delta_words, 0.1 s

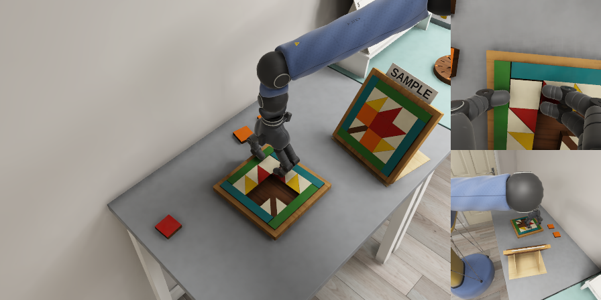R 77 1015 853, 0 100 0, 71 0 -70, 50, tips 0 -37 161, 15 35 162, -15 35 162. Base. Camera 1045, -4 74 67, 100 6 0

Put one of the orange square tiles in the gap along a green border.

R up 3 open 1t500499501i500501501m500501501 B500500500
